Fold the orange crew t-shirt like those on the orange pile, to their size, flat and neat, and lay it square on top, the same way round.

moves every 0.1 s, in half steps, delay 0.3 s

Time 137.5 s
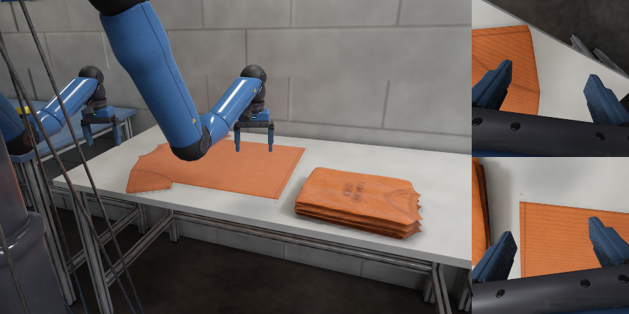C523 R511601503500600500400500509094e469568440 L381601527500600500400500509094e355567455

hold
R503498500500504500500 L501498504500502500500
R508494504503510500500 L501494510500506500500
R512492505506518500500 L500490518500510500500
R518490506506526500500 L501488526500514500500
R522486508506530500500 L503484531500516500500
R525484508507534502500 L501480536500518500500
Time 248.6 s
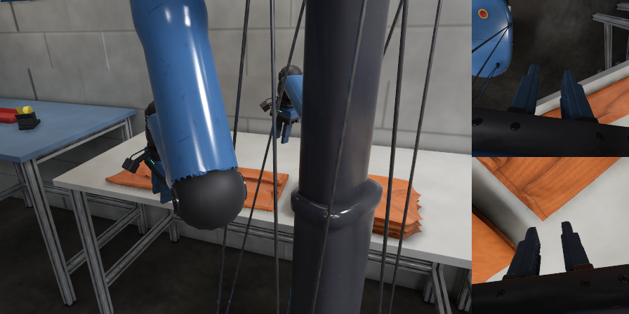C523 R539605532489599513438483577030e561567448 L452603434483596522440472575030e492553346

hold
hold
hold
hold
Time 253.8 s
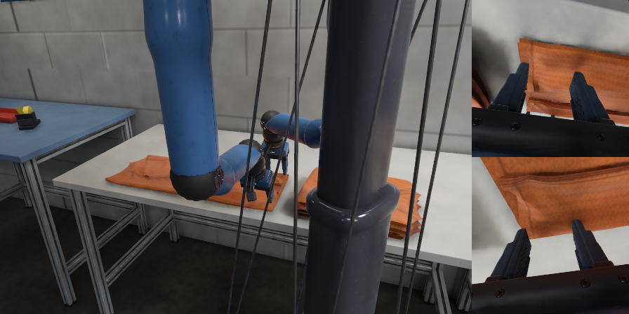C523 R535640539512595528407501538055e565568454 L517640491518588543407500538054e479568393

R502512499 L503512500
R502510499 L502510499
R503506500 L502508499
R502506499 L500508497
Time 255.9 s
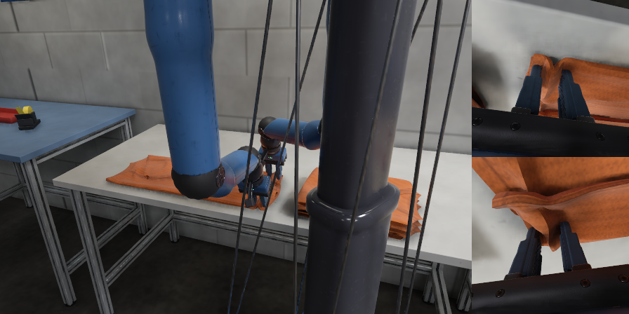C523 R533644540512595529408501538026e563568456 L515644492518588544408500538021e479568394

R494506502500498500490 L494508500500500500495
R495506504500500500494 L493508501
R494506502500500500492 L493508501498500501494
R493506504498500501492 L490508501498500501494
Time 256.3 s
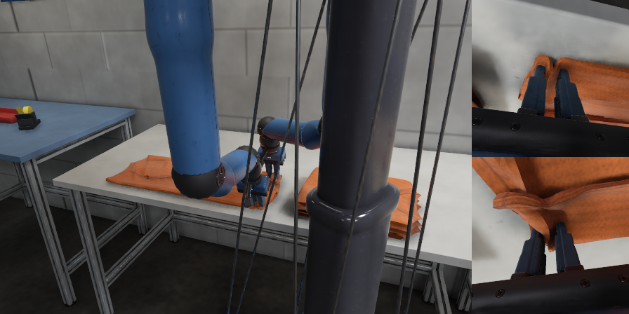C523 R532644540512595529407501537017e563568457 L514644492519588544407501537013e479568394

R493506504498500501492 L490508501
R495506504
R498506501500500500495
R498506501500500500495
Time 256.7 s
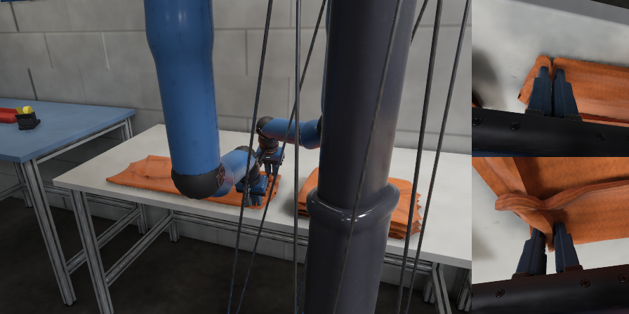C523 R531644541512595529407500538009e562568458 L513644493519588544407501538007e479568394

hold
hold
R496500501 L494502500
R493494504 L490494501
R491486505 L488486505
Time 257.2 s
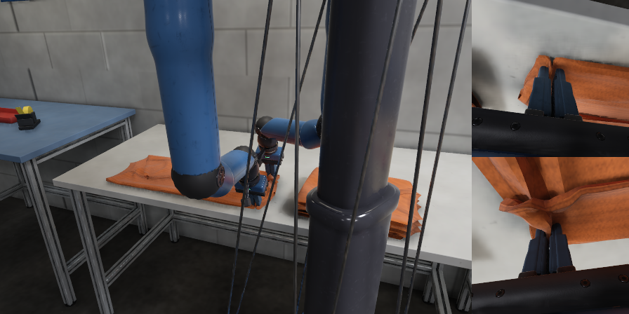C523 R530644541512595529407501538007e562568458 L513644493519588544407501538007e479568394

R488480505 L488480505
R485476504 L488476505
R484474506 L484474506
R481472508501500502500 L481472508501500502500
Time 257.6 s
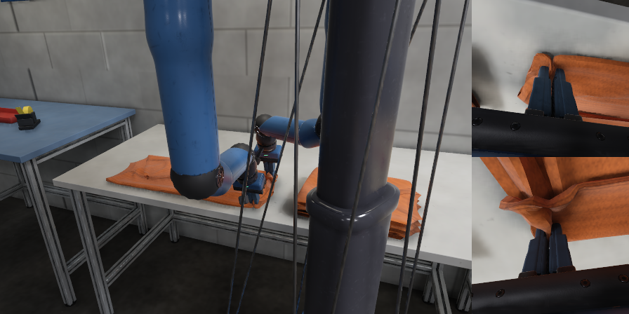C523 R528642542512595528407501538007e562568459 L510641493518588544407501538007e478568393

R478468511503500500500 L476470509
R473466512503500500500 L472468510
R469466513 L469466513501498502500
R466466513501500502500 L468466514
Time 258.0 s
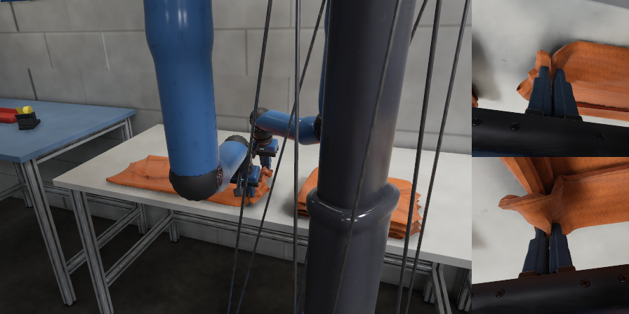C523 R524635544512595529407500538007e561568460 L506635495518588544407500538007e478568392

R466466513503500503500 L466468513501500502500
R466466513 L468466514
R466466513503500500500 L468466514501500502500
R468466514 L468466514
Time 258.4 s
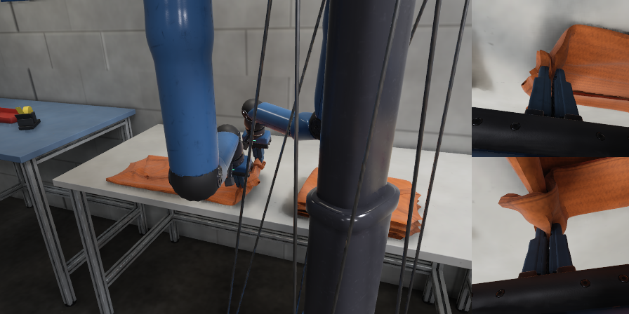C523 R517627547511594531407498538007e558567464 L499627498517588545407499537007e478568392

R468466514501500502500 L468466514501498502500
R468464514501500502500 L468466514
R469466513503500500500 L469466513501500502500
R469466513 L469466513
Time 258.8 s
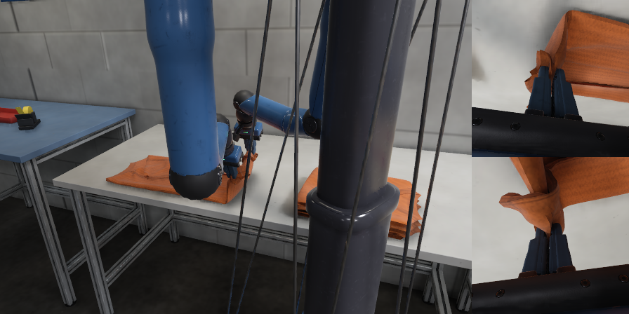C523 R509620549510594533407497537007e554567468 L492620501516587546407498537007e478568394

R466466513 L468466511
R466466513 L466464513
R468464514503500500500 L468466514503500500500
R469464513 L469466513
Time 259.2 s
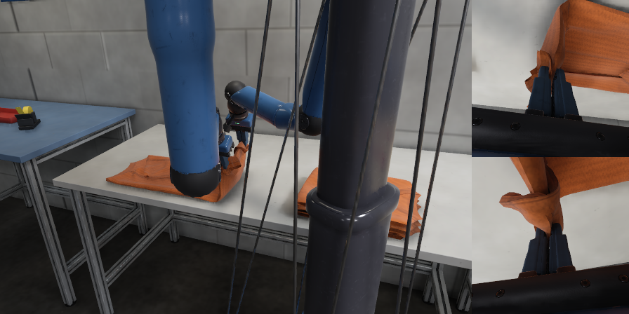C523 R502612552510594534407497537007e549565473 L484612504516587546407497537007e478567397

R469466513 L469466513
R468466514 L468466514501498502500
R468466511503498500500 L468466514
R468466511 L468466514
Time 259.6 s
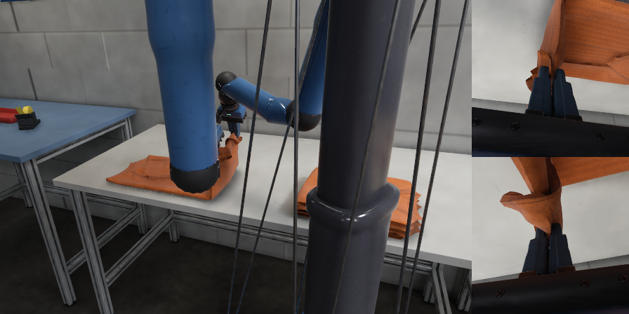C523 R495604555510593535407496537007e543563478 L477604507516587547407497537007e477567400

R468466514 L469466513
R468466514 L468466511
R468464511502502499500 L468464514502500499500
R468464511503502497500 L469464513
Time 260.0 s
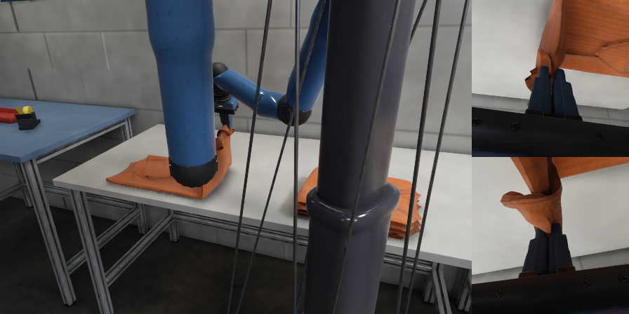C523 R488597558510593536407496537007e537561483 L470597510515587548407496536007e475566405

R469462513 L468464511
R469462513500500497500 L468464511499500498500
R469464513500500497500 L469464513500500497500
R468468514502500499500 L468466514
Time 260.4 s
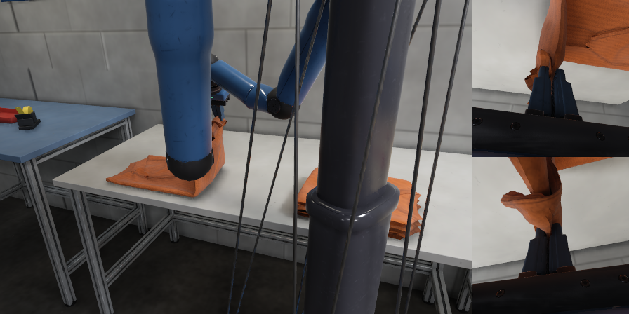C523 R481589561512592537407497537007e530557487 L463589512516586548407497537007e473565411

R466470513502500499500 L465470514500502497500
R463472512502500496500 L465474514
R462476514500500494500 L463478515499500498500
R460482518499502496500 L462482517499500496500
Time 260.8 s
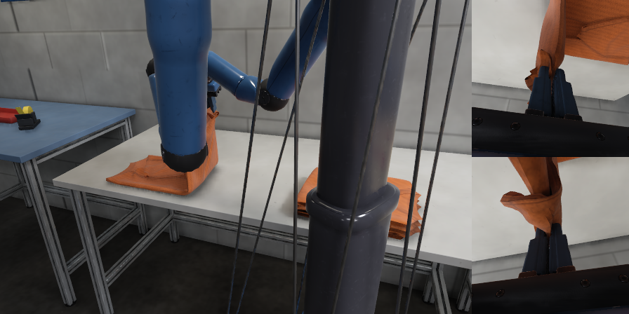C523 R473582564513592538407498537007e523551492 L455581515518586548407499537007e469563418

R460488518497502497500 L459488516499502496500
R463498515497500497500 L462498517497502497500
R468506511499500496500 L468506514497500497500
R474512509 L474514509499500496500
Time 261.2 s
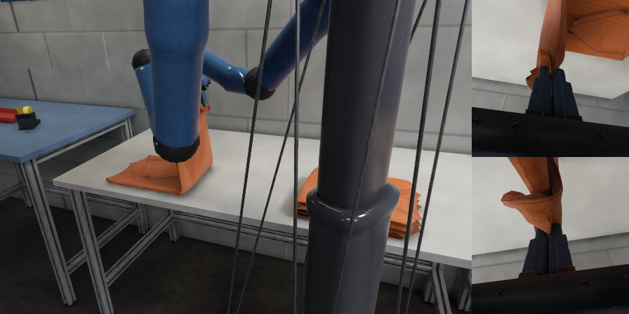C523 R464578568517591537408502538007e514543497 L446577519521585547408501538007e463560424

R476516509499500498500 L477516506
R481518508499500498500 L481518505499500498500
R484518506 L485520507499500498500
R487520506499500498500 L487520506500500497500
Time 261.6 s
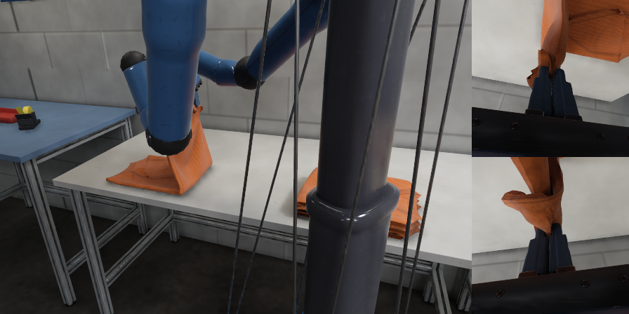C523 R458581570520591536408505538007e509537500 L440580522523586546408504539007e460558427

R488516505 L488516505
R493508501 L494508502
R499502498
hold
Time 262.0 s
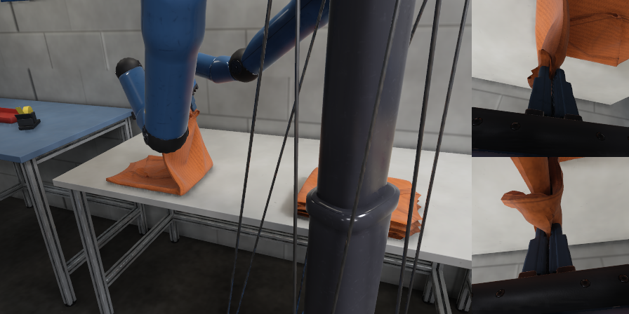C523 R455585572521591535408507538007e505532502 L437585523525585546408506539007e458557428

hold
L502500499
hold
hold
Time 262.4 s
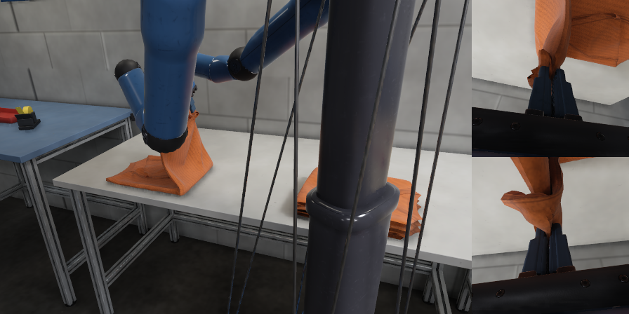C523 R454585572521591535408506538007e505532502 L436585523525585546408506539007e458557428

hold
L502500499
R502498499502502499500
hold
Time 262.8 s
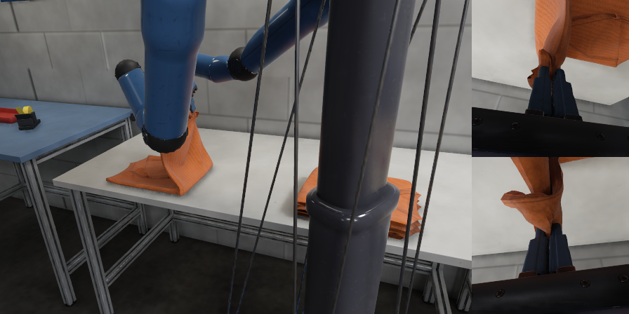C523 R454585572521591535408506538007e505532502 L436585523525585546408506539007e458557428

R500498500500500500500
hold
hold
hold
R502500499
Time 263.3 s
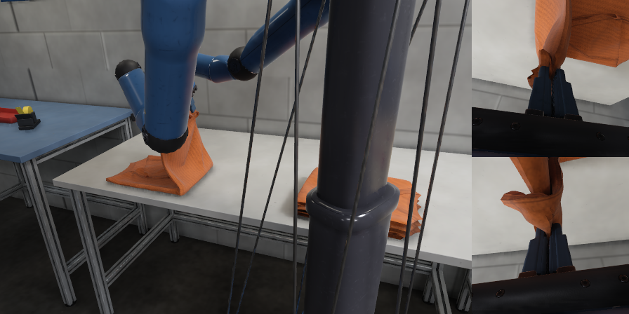C523 R454585572522591535408507539007e505532502 L437585523525585546408506539007e458557428

R503500497 L504498499
R506498498 L506498498 B501501500
R506498498 L506500498 B503502500
R506500498 L506500498 B504502500
R506500498 L506500498 B504502500
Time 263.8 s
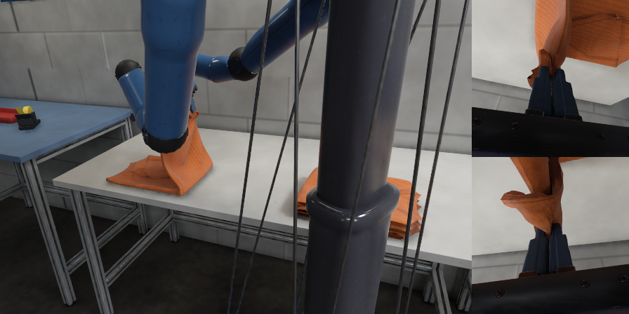C523 R455585571521591535408507539007e505533502 L437585523525585546408506539007e458558428

R509500495 L507500496 B504502500
R512500495 L510498494 B505503500
R513498494 L513498494 B505503500
R513498494 L513500494 B506503500
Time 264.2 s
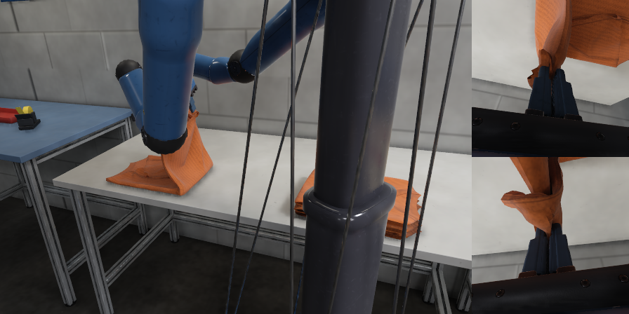C523 R454585572521591535408507539007e505535502 L437585523525585546408506539007e457558428

R515500493 L515500493 B506504500
R515500496 L516500494 B507504499
R516500494 L515500493 B508504499
R518500493 L518498493 B509505500
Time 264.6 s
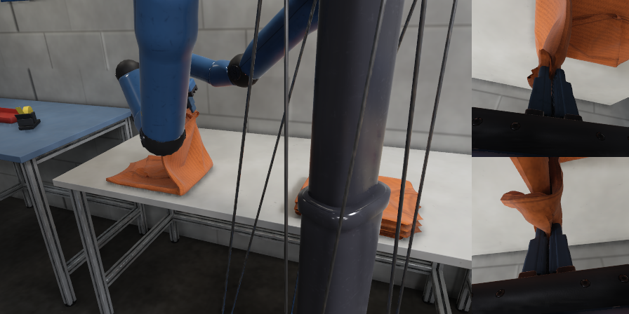C523 R455585571521591535408506539007e505538501 L437585523525585546408506539007e456559427

R519500492 L519500492 B509506500
R519500492 L518500490 B509505500
R519498492 L521498490 B509505500
R522498489 L524500491 B510506500
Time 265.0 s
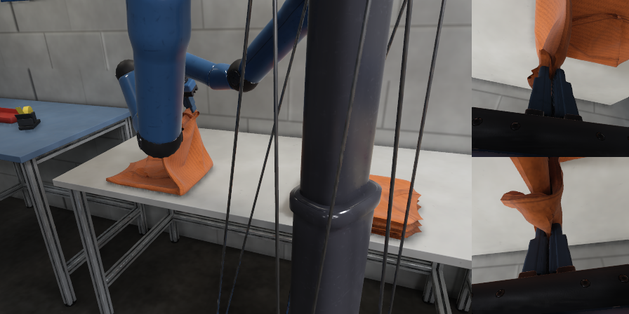C523 R455585572521591535408506539007e504542501 L437585523525585546408506539007e454560427

R524500491 L524500491 B511506500
R524500491 L521500490499500498500 B511506500
R524500491 L524500491 B511507500
R524500488 L525500489 B512507499
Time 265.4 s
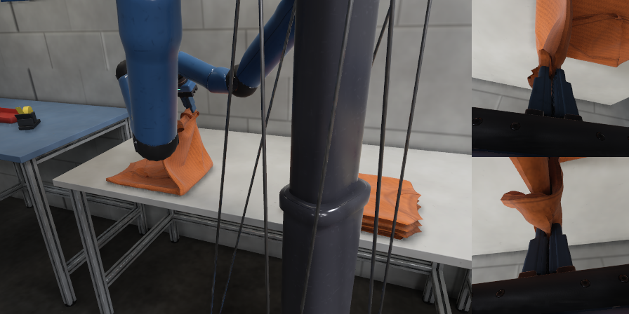C523 R455585572521591535408506539007e503546501 L437585523525585546408506539007e452562427

R524498488 L525498487 B512507499
R527500488 L527498488 B512507500
R529500488 L529500488 B513508500
R529500488 L528498490 B513508500
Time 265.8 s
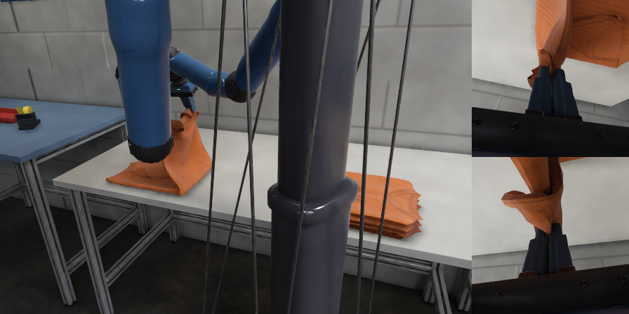C523 R455585572521591535408506539007e502550501 L437585523525585545408507539007e448563426

R528500490 L528500490 B513508500
R527500488 L528500487 B514507500
R528500487 L528498487 B514508499
R529500488 L529500488 B514508499
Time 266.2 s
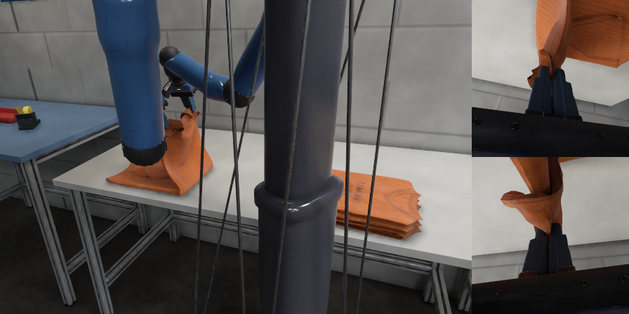C523 R455585571521591535408506539007e500553500 L437585523525585545408507539007e445564425

R531500487 L531500487 B514508500
R531498487 L531498487 B515508500
R531500487 L531500487 B515509500
R531500487 L531500487 B515509500
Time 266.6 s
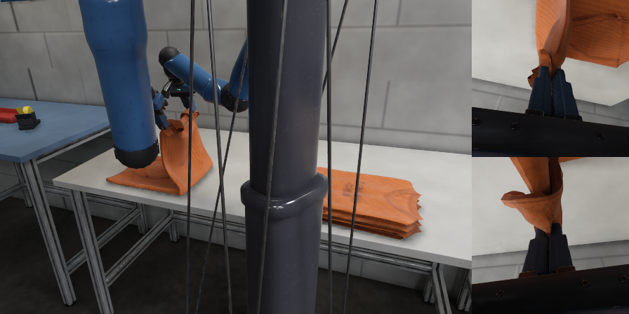C523 R455585572521591535408506539007e498557500 L437585523525585545408507539007e440565425

R530500486 L530500486 B514508500
R531500484 L531500484 B515508499
R534498487 L532498486 B515509499
R532498489 L532498489 B515509500
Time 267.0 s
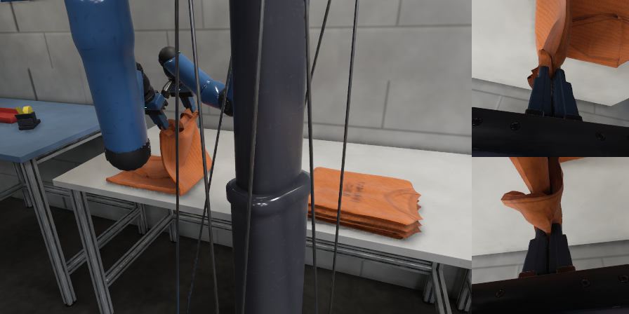C523 R455585572521591535408506539007e496560499 L437585523525585545408507539007e435566424

R529500488 L531500487 B514508500
R530500486 L531500487 B515508500
R531500487 L531498487 B515509500
R531500487 L531500487 B514509500
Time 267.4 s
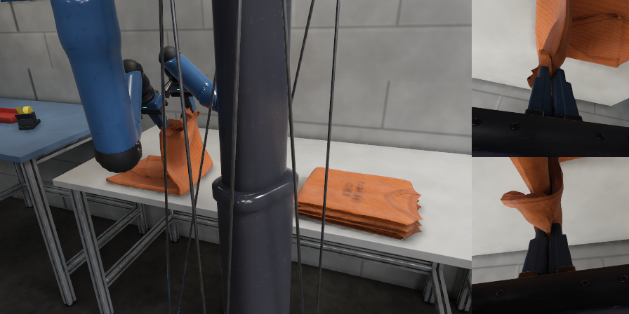C523 R455585572521591535408506539007e494562499 L437585523525585545408507539007e430567423

R531500487 L530500486 B514508499
R530498486 L530498486 B514508499
R531500487 L531500487 B514508500
R529500488 L529500488 B514508500
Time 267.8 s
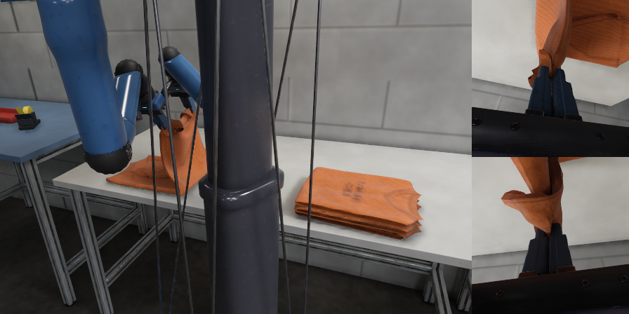C523 R455585572522591535408506540007e492564498 L437585523525585545408507539007e424567423

R528500490 L527498488 B514508500
R527500488499498498500 L527500488 B513508500
R527498488 L527500488 B513507500
R527498488 L529498488 B513507499
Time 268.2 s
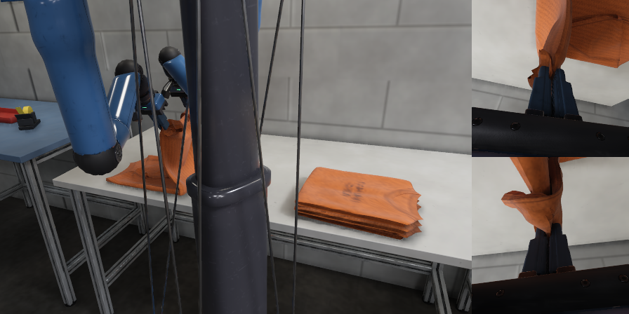C523 R455585572522591535408506540007e490566497 L437585523526585545408507539007e418567423

R527500488 L529500488 B513507499
R525500489 L525500489 B512507500
R525500489 L522498489 B511507500
R524500491 L522498489 B511507500
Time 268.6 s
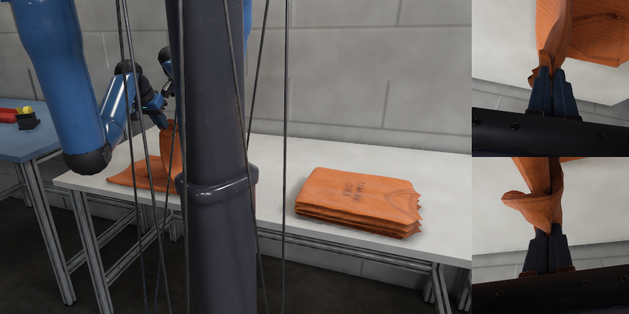C523 R455585572522591535408507539007e487567496 L437585523526585545408507539007e412567424

R522498489 L522500489 B511506500
R522498489 L524500491 B511506500
R522500492 L522500492 B510506500
R520500493 L521500490 B509505500
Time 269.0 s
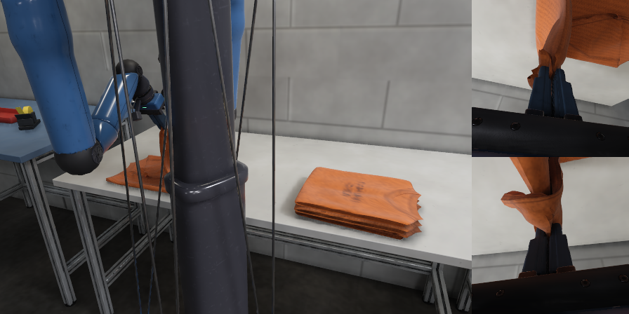C523 R454585572522591535408507539007e485567494 L437585523526585545408507539007e407568425

R518498493 L519500492 B509505500
R519498492 L519498492 B509505499
R518500493 L516498492 B508505499
R515500493 L515500493 B507504500
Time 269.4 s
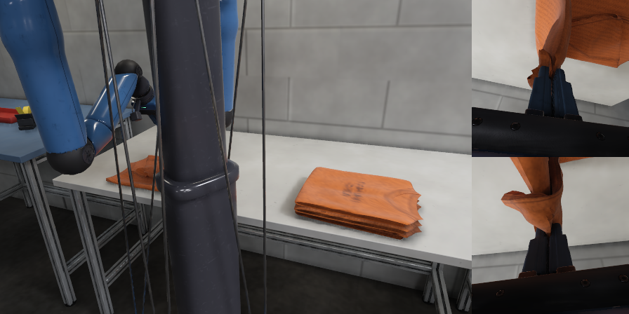C523 R454585572522591535408507539007e483567493 L437585523526585545408507539007e402568426

R515500493 L513500494 B507504500
R513500494 L513500494 B506504500
R512500495 L515498496 B506503500
R512498495 L512498495 B505503500
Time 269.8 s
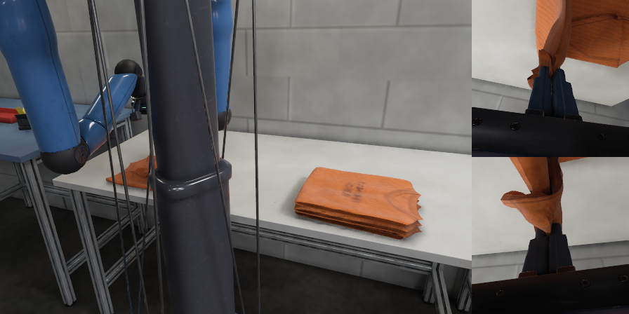C523 R454585572522591535408507539007e481568492 L436585523526585545408507540007e399568427

R512498495 L510500497 B505503500
R509500495 L509500495 B504502500
R506500495 L506498495 B503501500
R506500498 L506498498 B503502500
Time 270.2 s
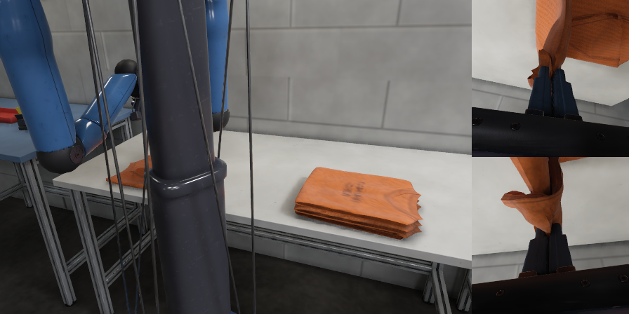C523 R454585572522591535408507539007e480568491 L437585523526585545408507540007e396568428

R506498498 L506500498
B501501500
R502500499 L502500499
hold
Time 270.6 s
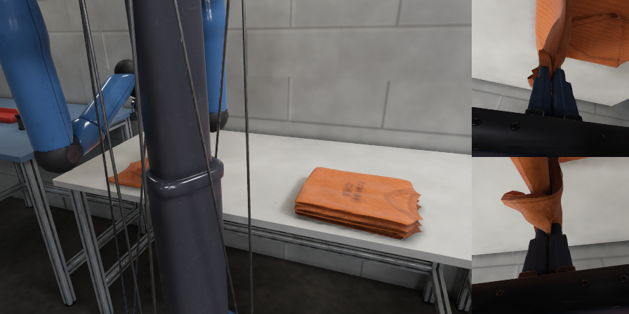C523 R454585572522591535408507539007e479568491 L437585523526585545408507540007e395568429

hold
hold
hold
hold
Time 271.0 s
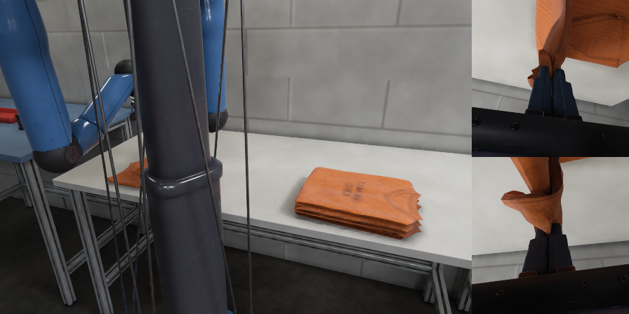C523 R454585572522591535408507539007e479568491 L437585523526585545408507540007e395568429

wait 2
R500500500 L500500500
R496504501 L496504501
R491508502 L491508502
R488510505499500498500 L488512505499500498500
